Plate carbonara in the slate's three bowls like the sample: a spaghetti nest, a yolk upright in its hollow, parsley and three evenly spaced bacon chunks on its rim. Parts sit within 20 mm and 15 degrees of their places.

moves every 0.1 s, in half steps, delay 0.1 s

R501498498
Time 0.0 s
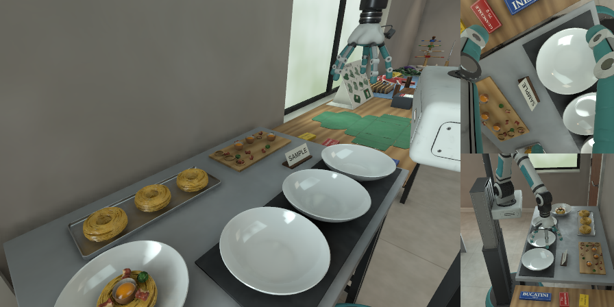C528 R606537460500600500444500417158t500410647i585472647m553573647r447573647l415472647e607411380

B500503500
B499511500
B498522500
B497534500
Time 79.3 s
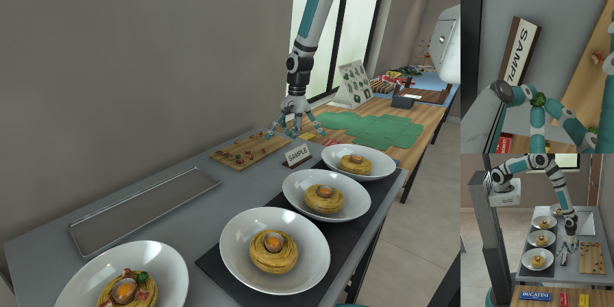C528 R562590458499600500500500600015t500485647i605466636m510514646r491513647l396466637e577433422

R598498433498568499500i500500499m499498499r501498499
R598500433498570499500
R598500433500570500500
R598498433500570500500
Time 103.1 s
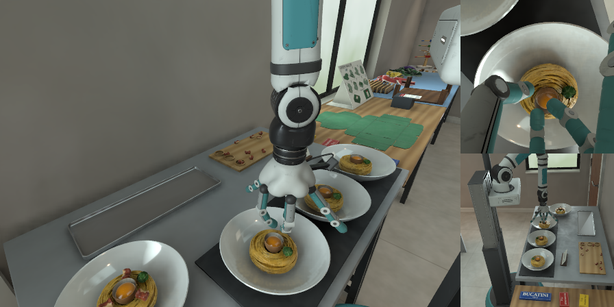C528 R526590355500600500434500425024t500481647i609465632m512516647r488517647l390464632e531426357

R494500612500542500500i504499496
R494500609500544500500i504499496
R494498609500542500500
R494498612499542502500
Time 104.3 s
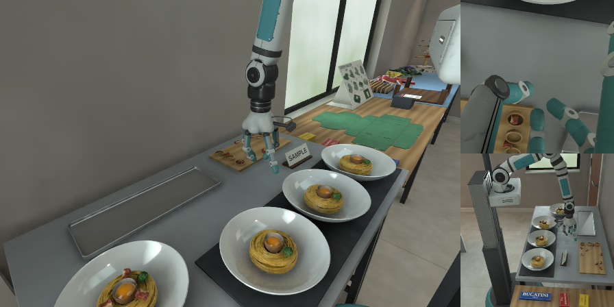C528 R521591426500600499400500508024t500481647i609465633m512516647r488517647l390464632e549434403

R493504606502538501500
R493510599502528501500
R495516579500518500500
R499520552
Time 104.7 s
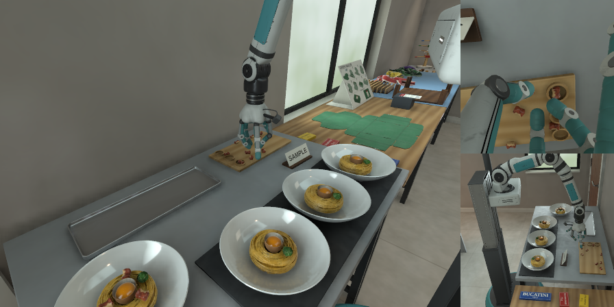C528 R519592446500600499405500531024t500481647i609465633m512516647r488517647l390464632e552440410

R499516526
R502508508
hold
hold
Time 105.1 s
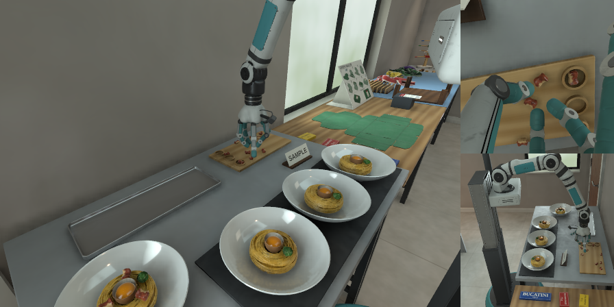C528 R519595454500600499406500534024t500481647i609465633m512516647r488517647l390464632e553446413

hold
R496528495502504501500t500497500m502503500r499502500
R494554491502508501500t500496500r498502500
R498554492500506500500
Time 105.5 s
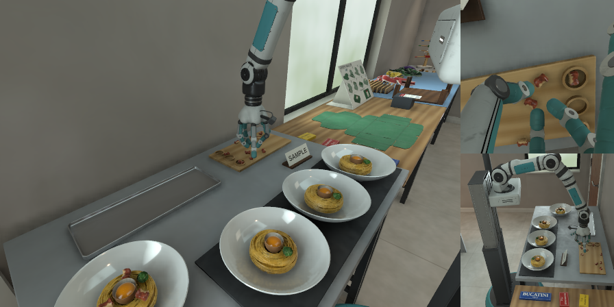C528 R518600453500600500407500536026t500479647i609465633m512517647r488517647l390464632e552451413

R499534497
R503522499
R503514499
R503506499
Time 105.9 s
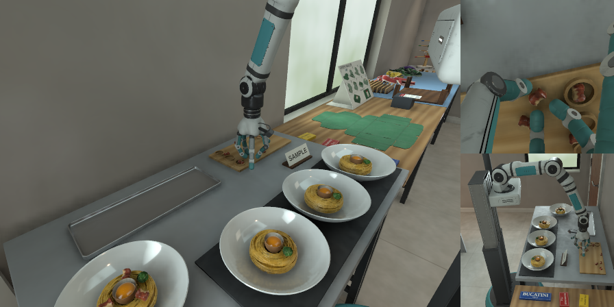C528 R518607453500600499407500537030t500477647i609465633m514519647r486518647l390464632e551456414

hold
hold
hold
Rt500504500m498497500r503496500l497499497
Rt500505500m497496500r504495500
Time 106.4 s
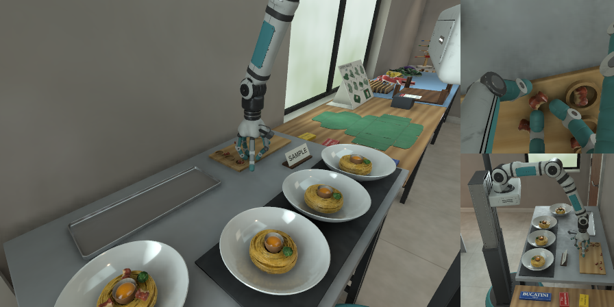C528 R518608453500600500407500537030t500477647i609465633m514519647r486518647l390464632e551456414

Rt500505500m497495500r504495499
Rt500505500m496495500r504495499
Rt500505500m496495500r504495500
Rt500505500m496495500r503496500
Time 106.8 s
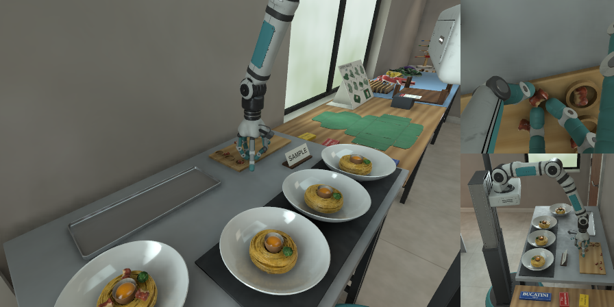C528 R518608453500600500407500537019t500482647i609465633m511514647r490514647l389464631e551456414

Rm496495500
Rt500500499m496495499r500500499
Rt500504498i503499497m498497498r503496498l498499498
Ri502499498l500500499
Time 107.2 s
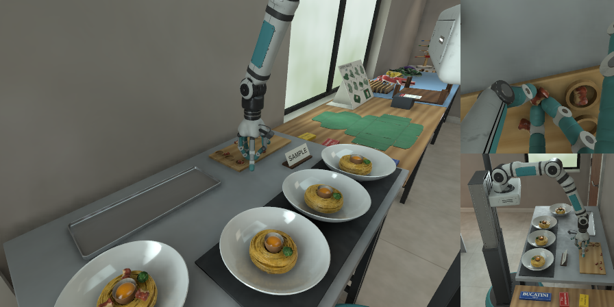C528 R518607453500600500407500537013t500484648i609465633m507511648r492512648l389464631e551456414

R500486500i501499499m500499498l501500500
R501464498m499498498r502497498l501500501
R506442492500496500500i501500499
R517432478500490500500
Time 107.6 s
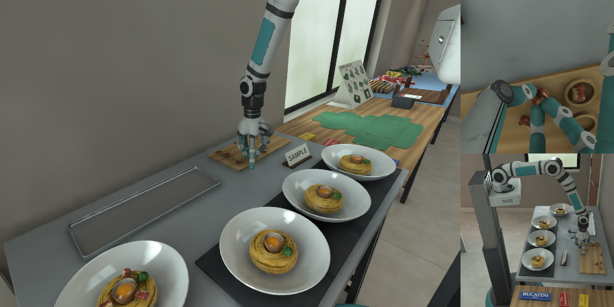C528 R518603452500600500407500537012t500485647i609465633m508511647r492511648l393465634e552450413

R532436452500478500500
R549450424500460500500
R562470404500446500500
R567484398500442500500
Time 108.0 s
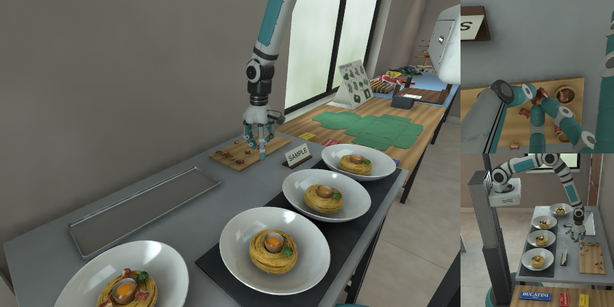C528 R526591441499600500401499516012t500485647i607466635m508511647r492511647l391464633e554434408

R568494396498444499500
R568498396498444499500
R568500396500444500500
R568500396500444500500
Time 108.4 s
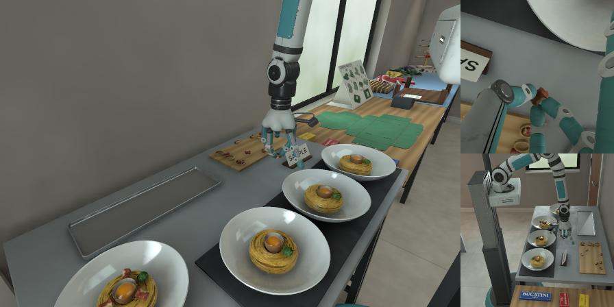C528 R540590419500600500403500474012t500485647i606466635m508511647r492511647l391464633e554427404

R565502399498446499500i502499498r501496499l501500500
R563506407498452499500
R553510422498466499500
R537516445500482500500m499498499r501496498l502501502
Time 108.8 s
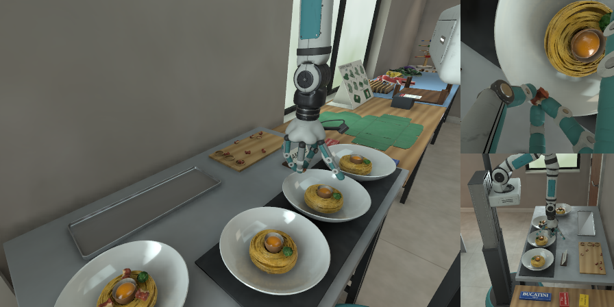C528 R553591398500600500420500441012t500485647i606466636m508511647r492511648l392465633e550427400

R521514468
R511508488
hold
hold
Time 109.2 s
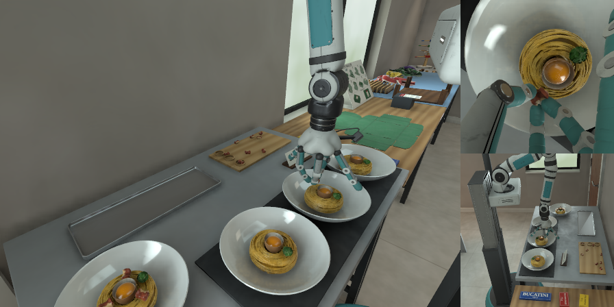C528 R556594392500600500422500437012t500485647i605466636m508511647r492511648l394465635e548430400

hold
hold
R502512501500502500500
R502526501500504500500
R503526499
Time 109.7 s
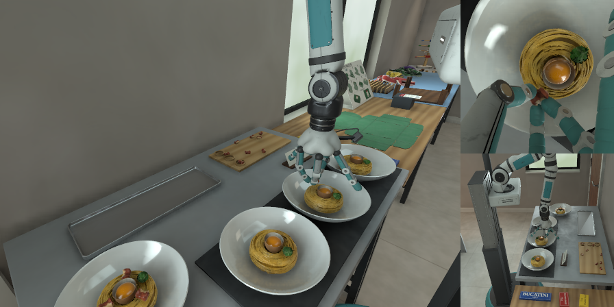C528 R556595392500600500422500438012t500485647i605466636m508511647r492511648l394466635e547433401

R502518501
R503508499
R503502499
hold
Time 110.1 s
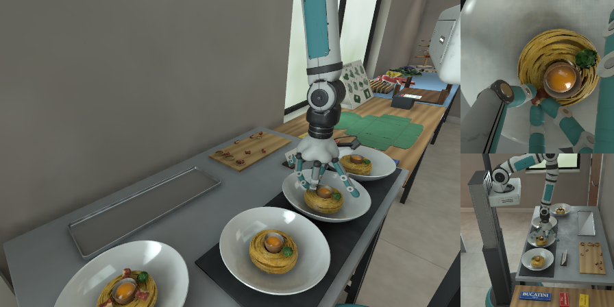C528 R556599393500600500421500438012t500485647i605466636m508511647r492511647l394466635e546435402

hold
hold
Ri502499498m499499500r501497499
Rt500501500i501500499m500499500r500499500
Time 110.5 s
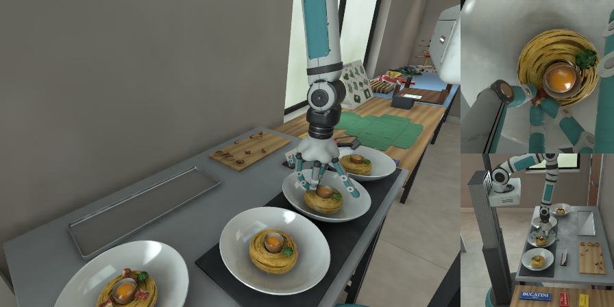C528 R556599393500600500421500438012t500485647i605466636m508511647r492511648l394466635e546435402

Rt500499500i501500500m500500499r500501500
Rm501500500
Rt500499500m501501500r499501500
Rt500499500m501501500
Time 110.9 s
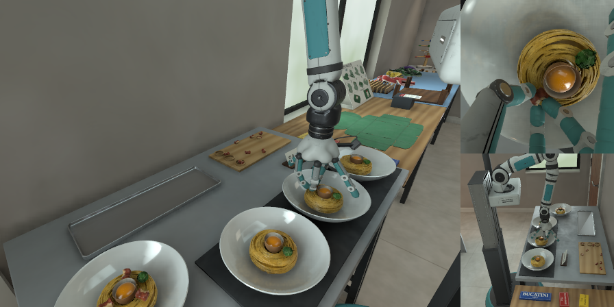C528 R556599393500600500421500438015t500483648i605466636m508512647r491512648l394466635e546435402

Rt500497500m502503500r498502500
Rt500496500m502504500r497503500
Rt500498499i503499498r498503499l497499498
Rt500500499i505498496m501502500l495498496
Ri505498495l495498495
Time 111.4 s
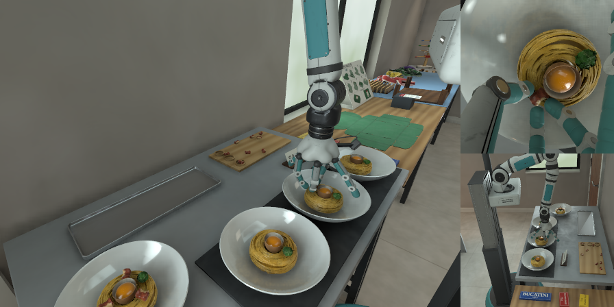C528 R556599393500600500421500438022t500480647i607466634m510515647r489515647l392465634e546435402

Ri504498496l496499496
Rt500501500
Ri504499496
hold
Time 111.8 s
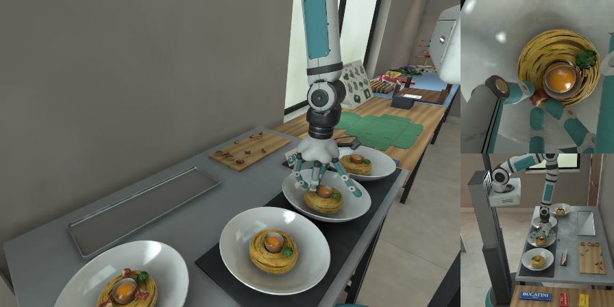C528 R556599393500600500421500438022t500481647i609464632m511515647r489515647l388464630e546435402

R503494499
R503476499i502499498
R499458504
R493458529500502500500
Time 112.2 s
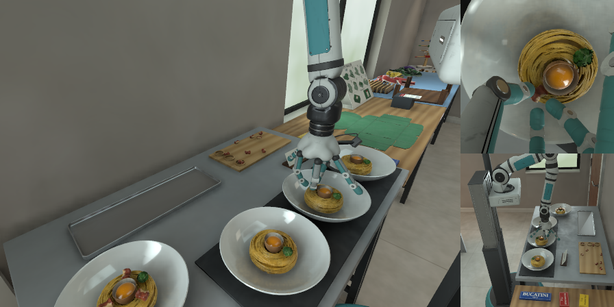C528 R556594393500600500421500438021t500482647i609464632m511515647r489515647l388464629e548431400

R484470556500506500500i504499496
R475484584500512500500
R470492598500520500500
R470496598500522500500
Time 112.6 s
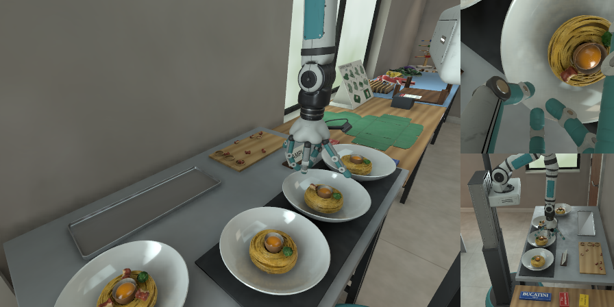C528 R551590409500600500416500446021t500482647i610464632m511515647r489515647l388464629e555426404

R472498592500522500500i503499497
R470498591502522501500
R468498597502524501500
R470500602500524500500i504499496
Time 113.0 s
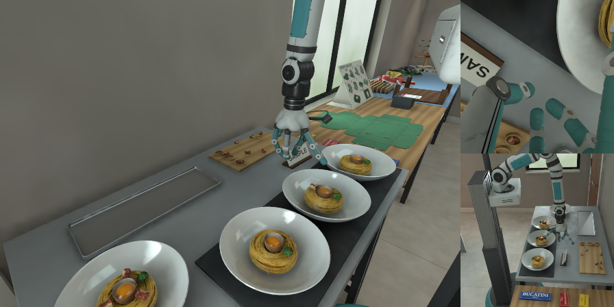C528 R545590426500600500409500458021t500482647i610464632m511515647r489515647l388464629e558428408

R468500604500524500500
R467500606502524501500
R467500603502524501500
R470504598500522500500
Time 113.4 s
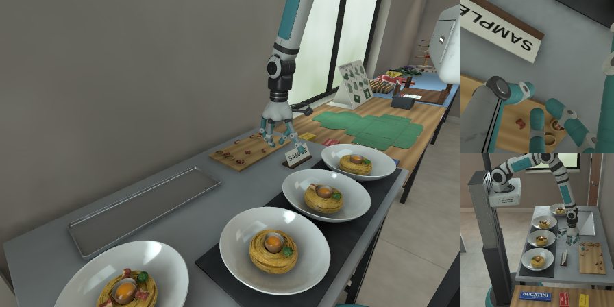C528 R537591451500600500403500477021t500482647i611464631m511515647r489515647l388464629e562436415

R470510591500518500500
R478516572502512501500
R487520544502506501500
R494516520
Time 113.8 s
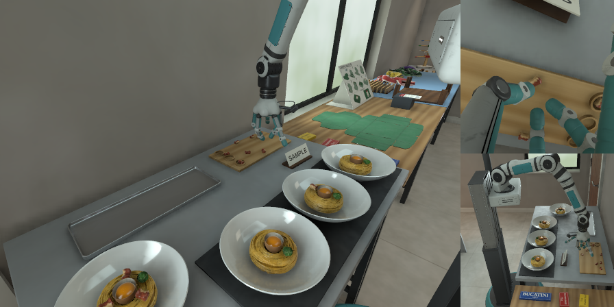C528 R532593466500600499401500487021t500482647i611464631m511515647r489515647l388464629e562444419

R498506506
hold
hold
R501500498r501499500
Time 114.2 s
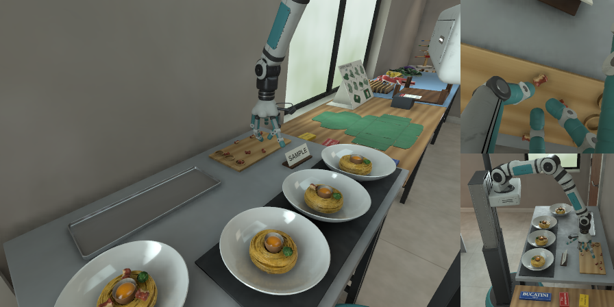C528 R532595468500600499401500487021t500482647i611464631m511515647r489515647l388464629e562448420

R499512497t500497500m502502500r499502500
R499524494
R498534492t500498500r499502500
R497538491
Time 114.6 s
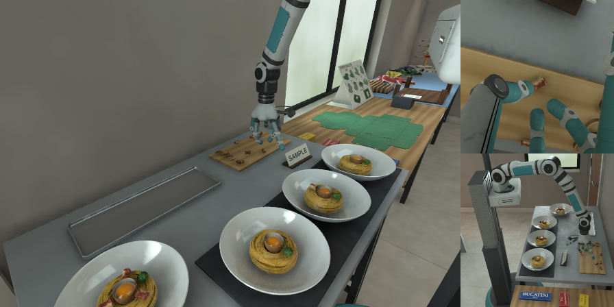C528 R531600467500600499401500487026t500479647i611464631m512517647r488517647l388464629e561452421

R497536493
R499530497
R503520499
R503514499
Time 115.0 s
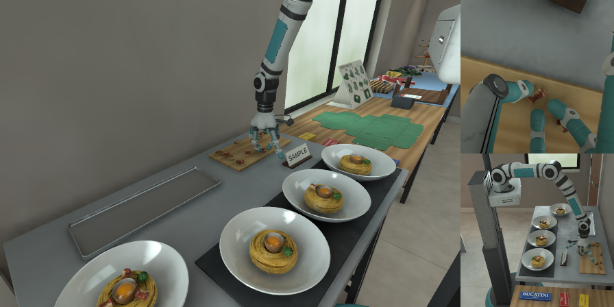C528 R531607467500600499401500487026t500479647i611464631m512517647r488517647l388464629e560458421

R501506498
hold
hold
hold
Rt500504500i502499498m497496500r502497500
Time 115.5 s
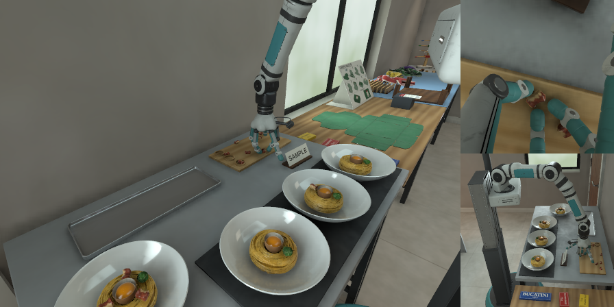C528 R531608467500600500401500487026t500479647i611464631m512517647r488517647l388464629e560458421

Rt500505500m496495500r503495500
Rt500506500
Rt500506499m496494499r503495499
Rt500505499m496494499r504495499
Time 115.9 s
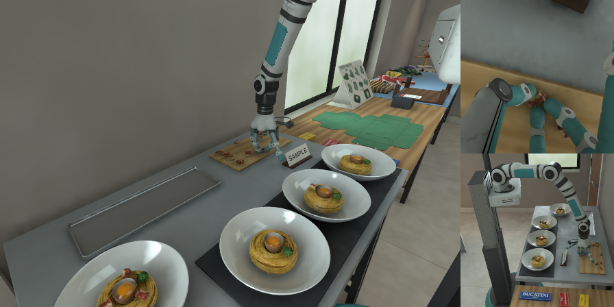C528 R531608467500600500401500487016t500484647i611464631m509513647r490513647l388464629e560458421

Rt500501499m499498499r501499499
Rt500503498i500500499m499498498r501498498l502500502
Rt500503498i499500501l504501503
R501486498i498500501r501499499l505501504
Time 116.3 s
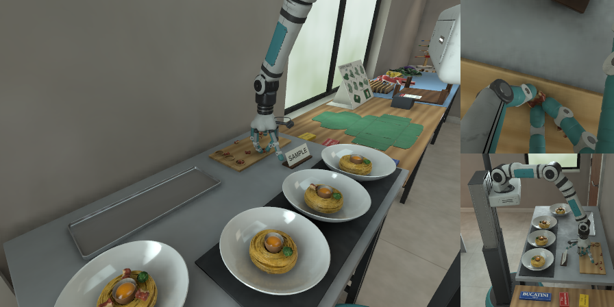C528 R531608467500600500401500487014t500485647i610464632m508512647r491512646l389464631e560458421

R501464498l504502504
R503440495
R506424487500502500500i497501502r500498500l502501502
R513430463500506500500l501500500
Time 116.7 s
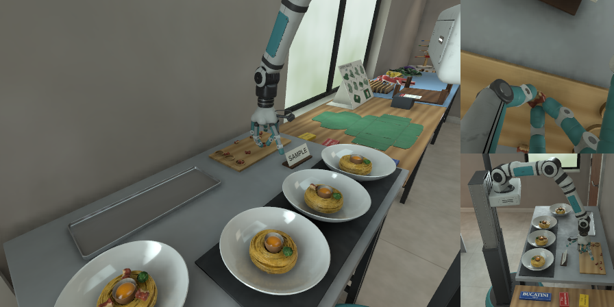C528 R531597466500600500401500487014t500485647i608464633m508512647r491513647l393465634e561448420

R525452423500510500500
R535476394498514499500l501500500
R539488384498514499500
R541496383500514500500
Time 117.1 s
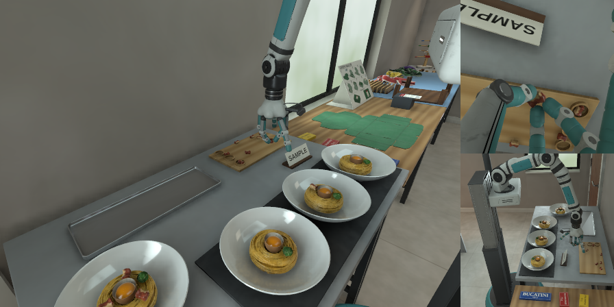C528 R537590446500600500400500496014t500485647i606465635m508512647r491512647l394466635e561434414

R541500383500516500500
R541500383498516499500
R539498384498514499500
R537498392500514500500
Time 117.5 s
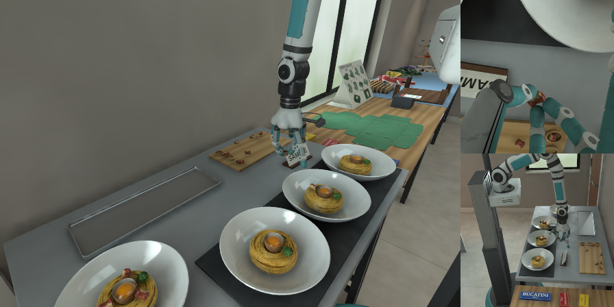C528 R546590421500600500400500508014t500485647i606465635m508512647r491512647l394466635e558427407

R534498407500512500500
R529498418500510500500
R530500412498512499500
R536500396497514501500
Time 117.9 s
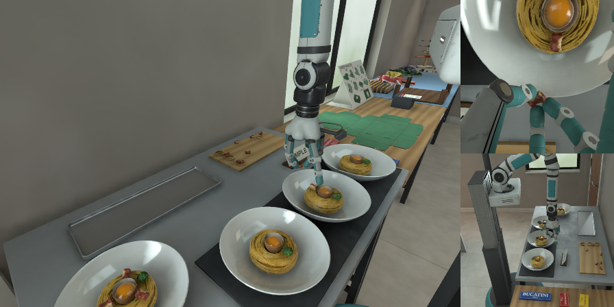C528 R551590405500600501401500515014t500485647i606465635m508512647r491512647l394466635e554426403

R539500389499512502500
R539502391500510500500
R531510415500508500500
R519518447
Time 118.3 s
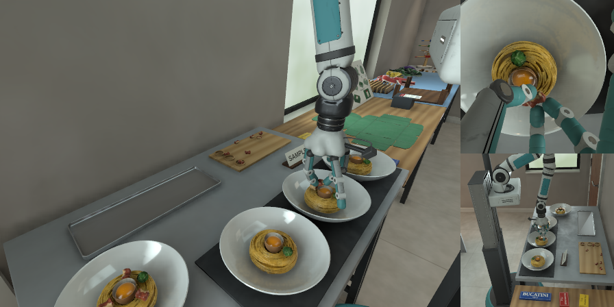C528 R559591382500600500403500524014t500485647i606465635m508512647r491512647l394466635e545427394

R510518478
R506508494
hold
Rm500498500r500497499
